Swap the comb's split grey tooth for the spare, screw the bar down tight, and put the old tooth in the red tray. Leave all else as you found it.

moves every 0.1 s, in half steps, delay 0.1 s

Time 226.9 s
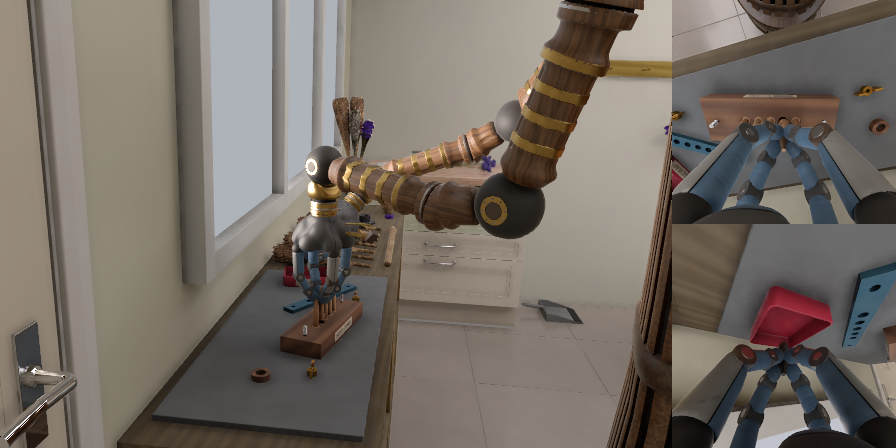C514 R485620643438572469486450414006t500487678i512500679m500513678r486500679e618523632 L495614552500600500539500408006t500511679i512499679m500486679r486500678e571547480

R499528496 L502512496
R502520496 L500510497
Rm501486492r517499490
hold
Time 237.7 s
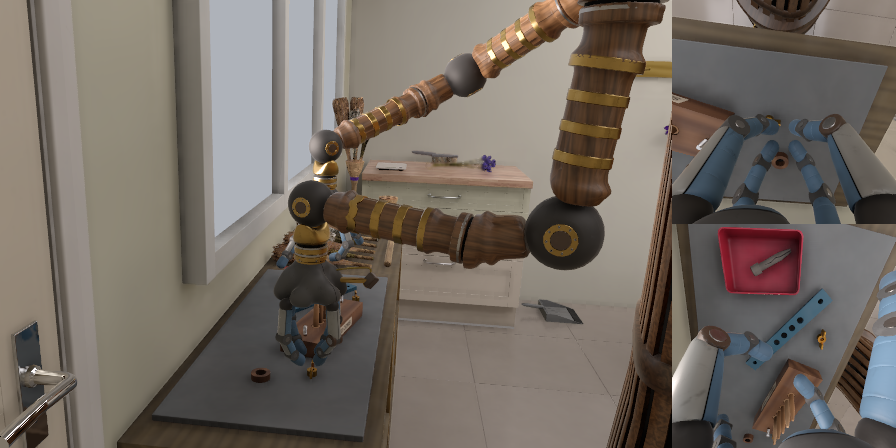C514 R495610609500600500574500433047t500466663i645500658m500534663r355500659e585495638 L490623502500600500568500427028t500523679i523500678m500476679r476500679e584552456

R502504499
R502504499
R503504498
R503504498
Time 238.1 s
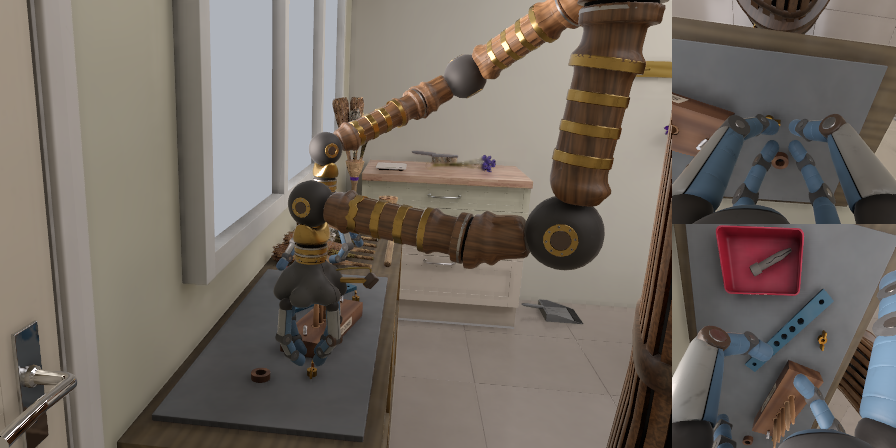C514 R495612609500600500574500433047t500466663i645500658m500534663r355500659e585496637 L490623502500600500568500427028t500523679i523500678m500476679r476500679e584552456

R502504499
R502504499
R502504499
R502504499
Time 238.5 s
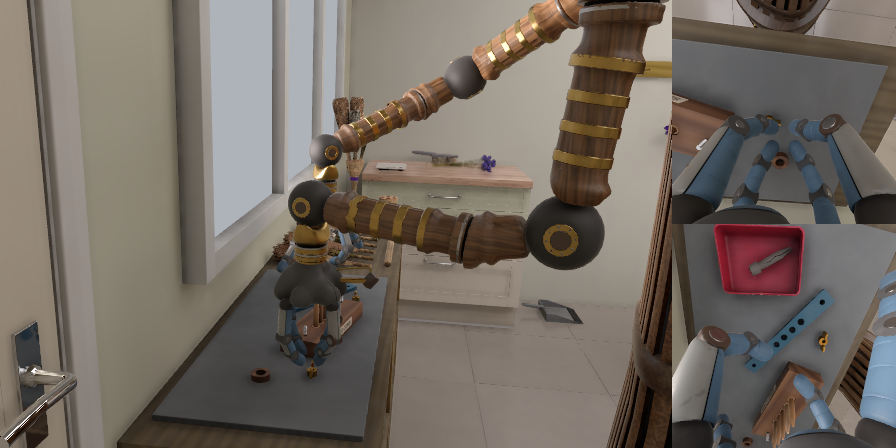C514 R495613609500600500574500433047t500466663i645500658m500534663r355500659e585496637 L490623502500600500568500427028t500523679i523500678m500476679r476500679e584552456

R503504498
R503506498
R502506499
R500504497e488498494
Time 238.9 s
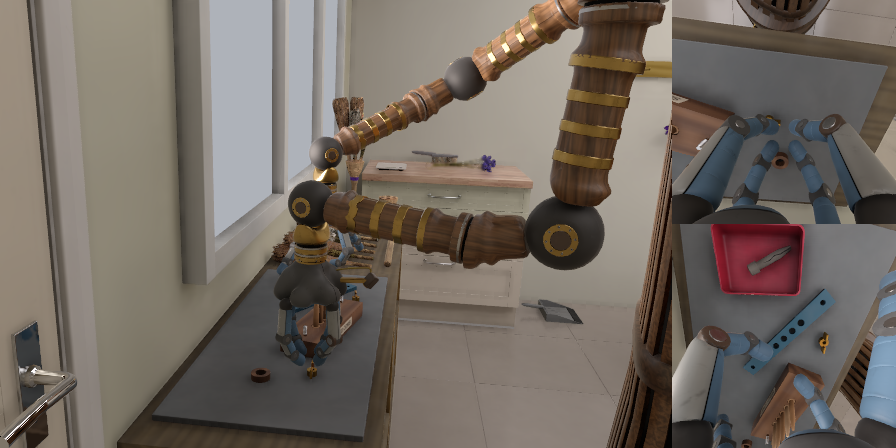C514 R495615609500600500574500433047t500466663i645500658m500534663r355500659e584497636 L490623502500600500568500427028t500523679i523500678m500476679r476500679e584552456

R500504497
R502504499
R503504498
R503504498
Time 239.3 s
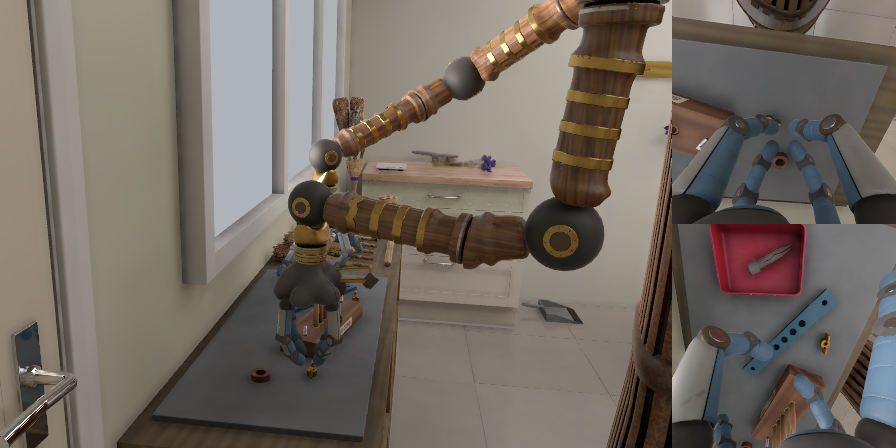C514 R495616609500600500574500433047t500466663i645500658m500534663r355500659e584497636 L490623502500600500568500427028t500523679i523500678m500476679r476500679e584552456

R503504498
R502504499
R502502499
R502502499
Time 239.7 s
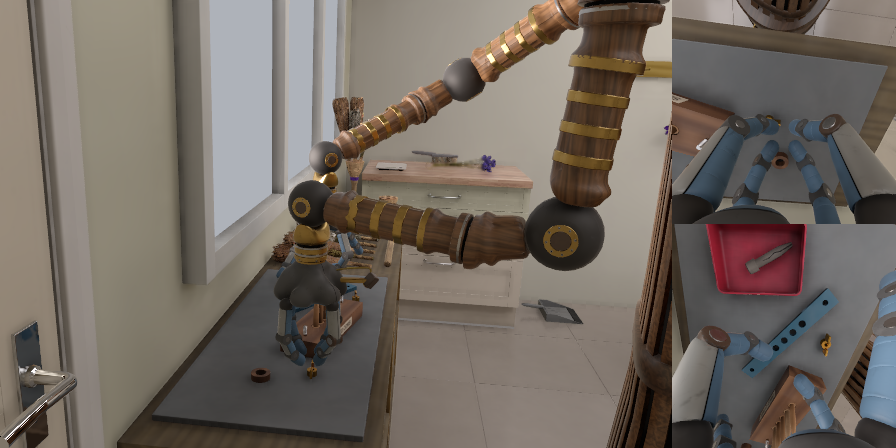C514 R495617609500600500574500433047t500466663i645500658m500534663r355500659e584497635 L490623502500600500568500427028t500523679i523500678m500476679r476500679e584552456

R502502499
R502502499
R502502499
hold
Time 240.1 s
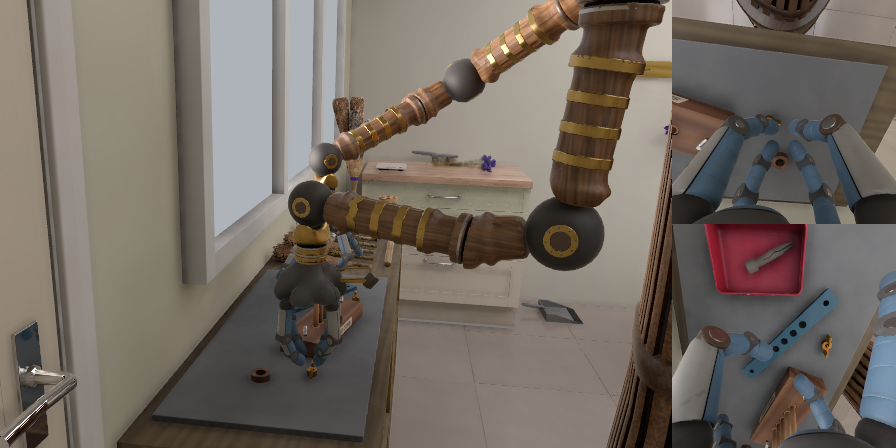C514 R495618609500600500574500433047t500466663i645500658m500534663r355500659e583498635 L490623502500600500568500427028t500523679i523500678m500476679r476500679e584552456

R502500499
R502502499
hold
R502500499
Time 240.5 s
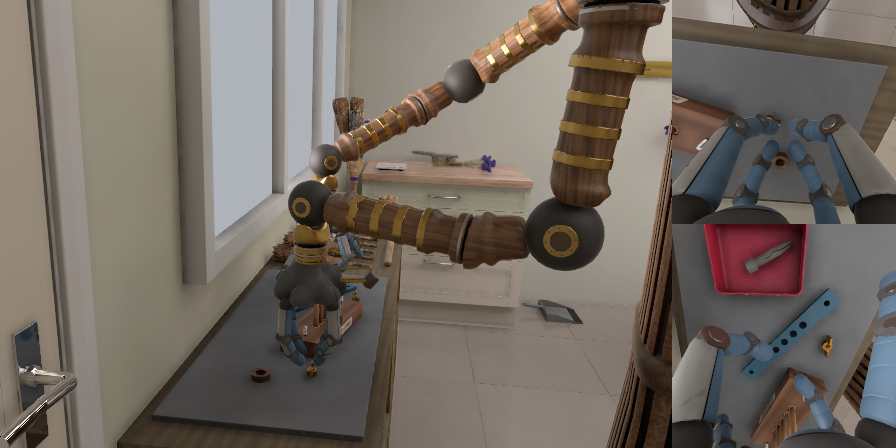C514 R495619609500600500574500433047t500466663i645500658m500534663r355500659e583498634 L490623502500600500568500427028t500523679i523500678m500476679r476500679e584552456

hold
R503500498
hold
R502500499
hold
R502500499
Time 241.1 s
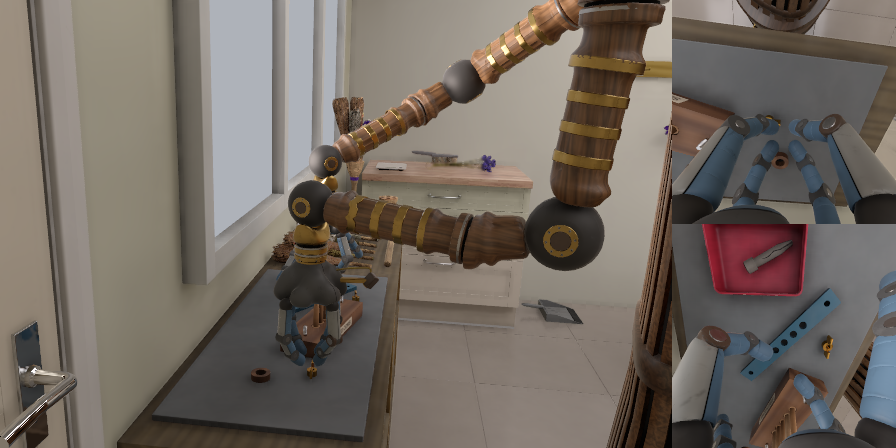C514 R495619609500600500574500433047t500466663i645500658m500534663r355500659e583499634 L490623502500600500568500427028t500523679i523500678m500476679r476500679e584552456

hold
hold
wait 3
R504508499
R504522499
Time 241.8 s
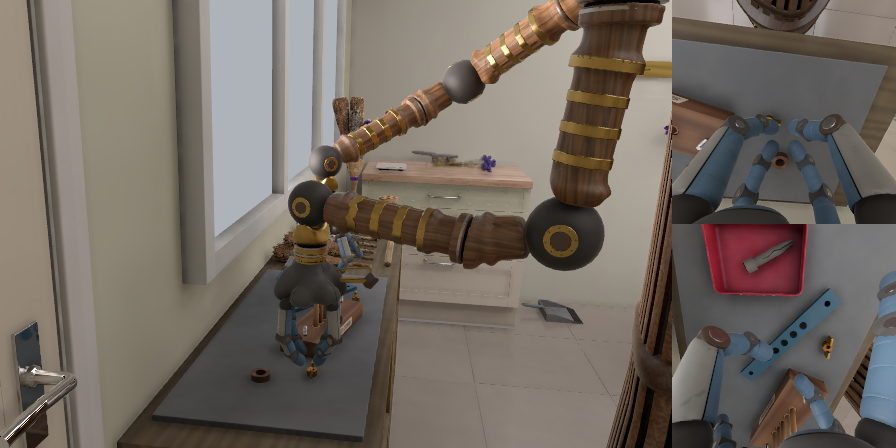C514 R495620609500600500574500433047t500466663i645500658m500534663r355500659e583499634 L490623502500600500568500427028t500523679i523500678m500476679r476500679e584552456

R503534498
R502542499
R502546499
R503544498
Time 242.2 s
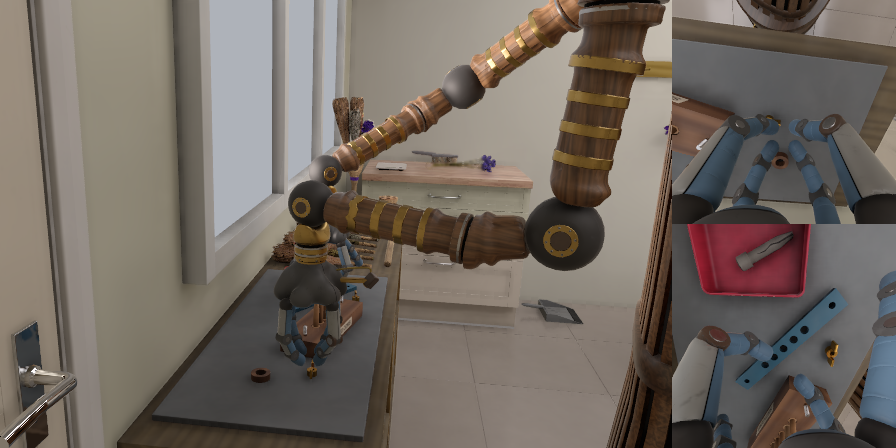C514 R495627609500600500574500433047t500466663i645500658m500534663r355500659e582503630 L490623502500600500568500427028t500523679i523500678m500476679r476500679e584552456

R503540498
R502534499
R503526498
R503518500
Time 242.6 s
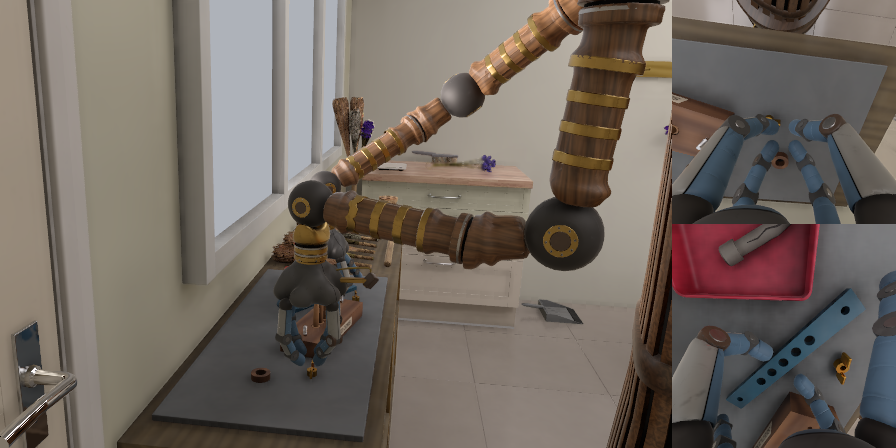C514 R495637609500600500574500433047t500466663i645500658m500534663r355500659e581508623 L490623502500600500568500427028t500523679i523500678m500476679r476500679e584552456

R502510499e487500485
hold
Rt500500501
Rt500502501m500497501r499500499
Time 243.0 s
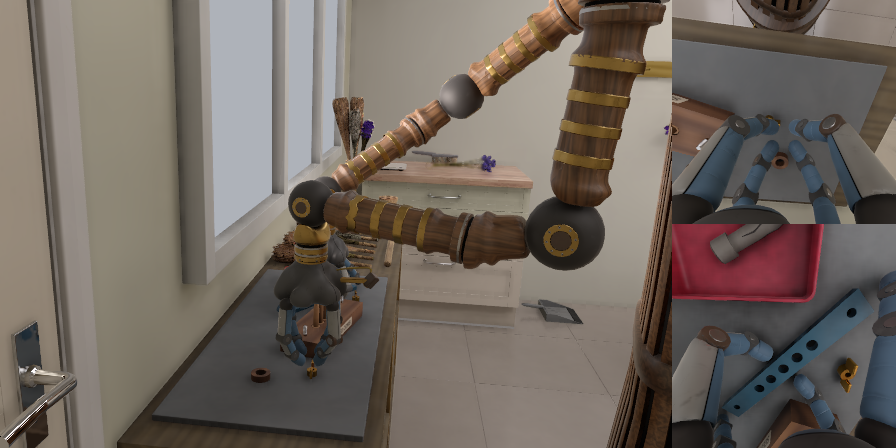C514 R495639609500600500574500433047t500466662i645500658m500534662r355500659e580508622 L490623502500600500568500427028t500523679i523500678m500476679r476500679e584552456

Rt500508501m500492501
Rt500511500m500488500
Rm500488500
Rt500505500m500489500
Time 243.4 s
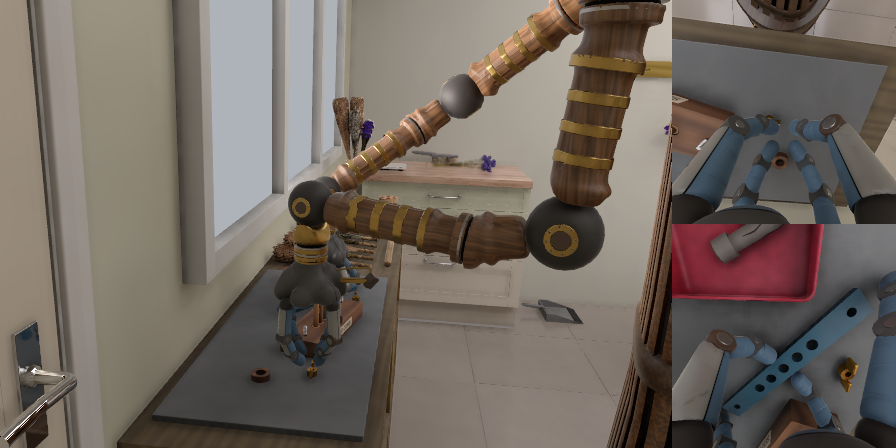C514 R495639609500600500574500433031t500475663i645500658m500526663r356500659e580508622 L490623502500600500568500427028t500523679i523500678m500476679r476500679e584552456

Rt500501499m500499499
Rt500504497i496500503m500496496r501500500
Rt500507495i492500506m500492493r505500504
Ri492500506m500490494r508500506
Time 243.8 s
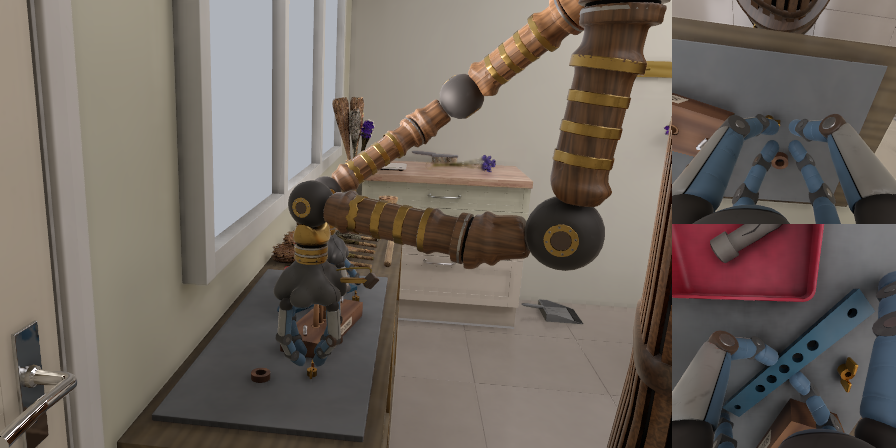C514 R495639609500600500574500433028t500476662i642500660m500524662r360500663e579508622 L490623502500600500568500427028t500523679i523500678m500476679r476500679e584552456

Ri492500506r507500506
Ri492500506r507500506 L502498499
Rr507500505
hold
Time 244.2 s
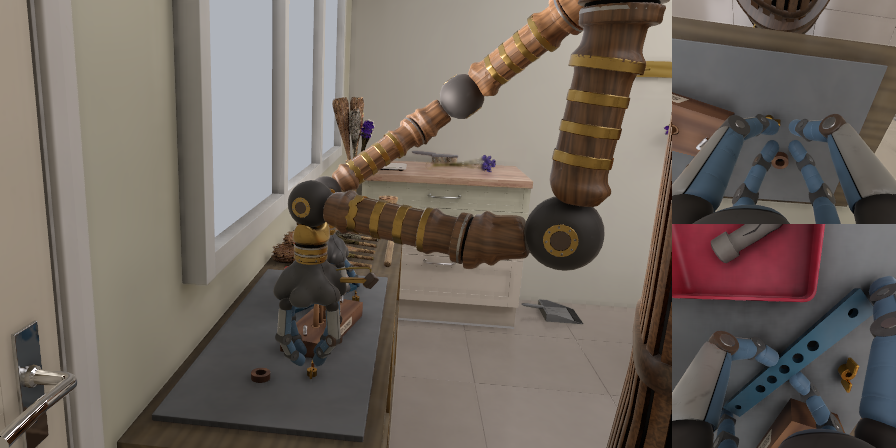C514 R495639609499600500574500433027t500477662i638500664m501524662r363500665e580508622 L490623502500600500568500427028t500523679i523500678m500476679r476500679e584552456

Rt500506496i492500505r507500505
R503500498
R503496498
R504492499i492500505r506500504
R503488500
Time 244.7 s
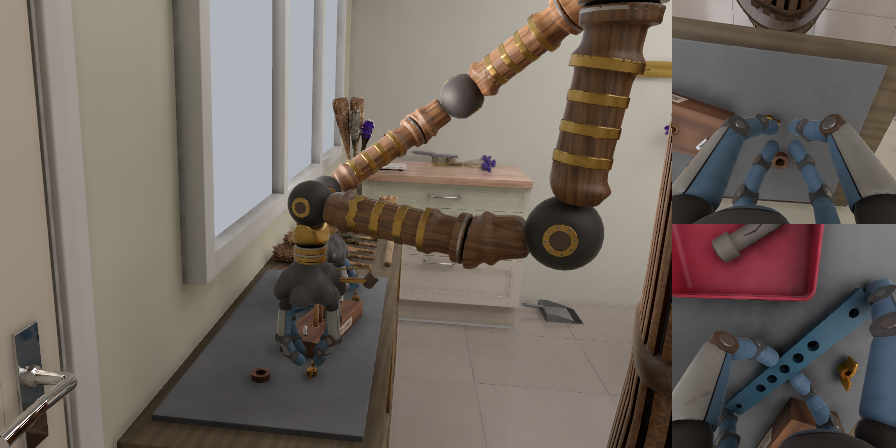C514 R495638609499600500574500433027t500477662i635500665m501524662r366500667e580507623 L490623502500600500568500427028t500523679i523500678m500476679r476500679e584552456

R503482500t500507496i492500505m499490494
R503480498
hold
R502494499t500507496i493500505m500490494
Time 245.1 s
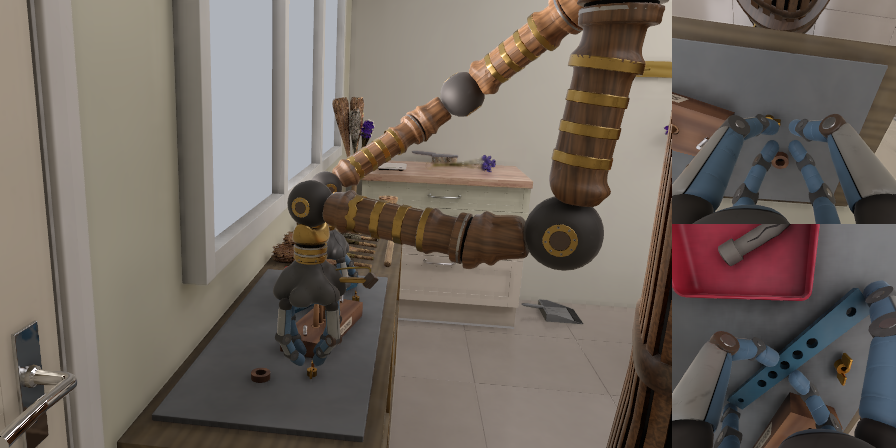C514 R495635609499600500574500433026t500477662i633500667m500523662r371500671e581506625 L490623502500600500568500427028t500523679i523500678m500476679r476500679e584552456

hold
hold
R502504496i492500505m500489493
R503508498t500506496i494500504m500492495r499500499
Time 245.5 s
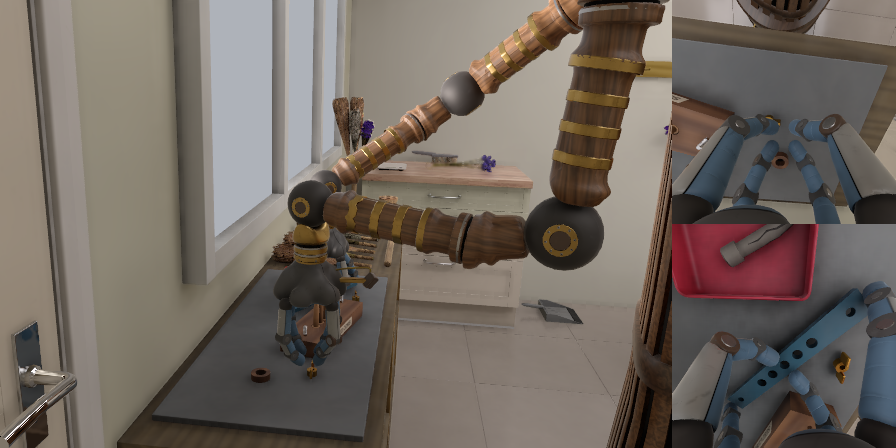C514 R495635609500600500574500433025t500477663i633500667m500523663r371500671e581506625 L490623502500600500568500427028t500523679i523500678m500476679r476500679e584552456

R503506498t500502499i498500501m500497498r499500500
Rt500499500i501500499m500501500
Rt500498500
Rt500497500m500503500r502500501
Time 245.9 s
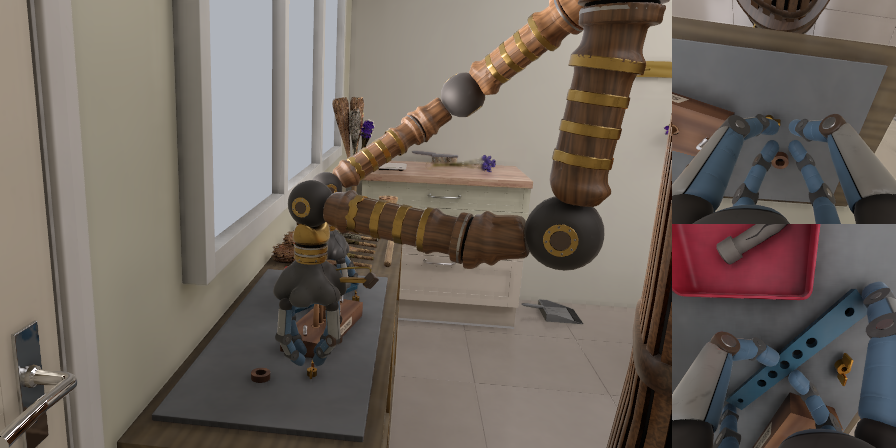C514 R495636609499600499574500433026t500477663i633500667m500523663r369500670e581507624 L490623502500600500568500427028t500523679i523500678m500476679r476500679e584552456

R501498502502500499500t500497500m500503500r504500502
Rt500494500i502500499m500506500r500500501
Rt500492500i503500498m500508500r493500495
R503498498t500493500i508500494r492500494
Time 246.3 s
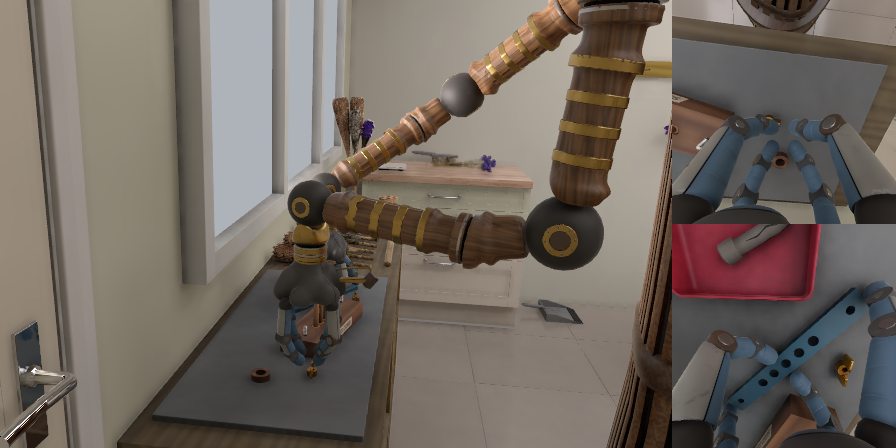C514 R495636609500600500574500433033t500473663i634500666m500526663r371500671e580507624 L490623502500600500568500427028t500523679i523500678m500476679r476500679e584552456

Ri508500494r485500489
Ri507500495
Ri505500497m500501500
Ri503500498r496500497
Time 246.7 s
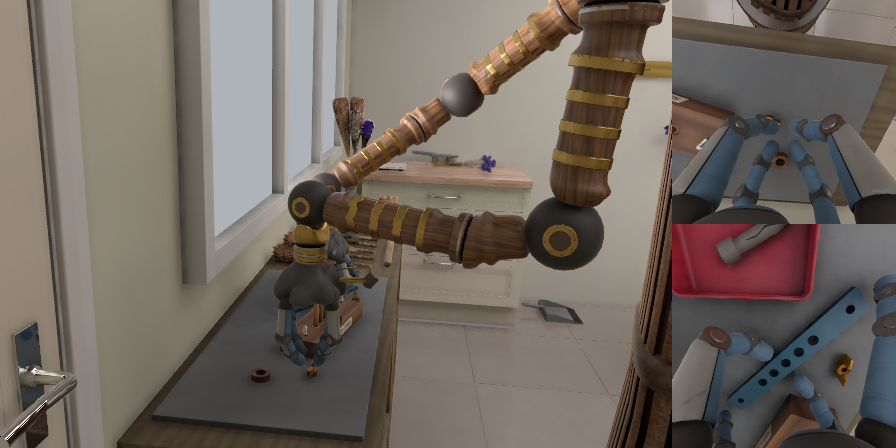C514 R495636609500600500574500433046t500467663i643500660m500533663r357500660e580507624 L490623502500600500568500427028t500523679i523500678m500476679r476500679e584552456

hold
Ri501500499
hold
hold
R504504502
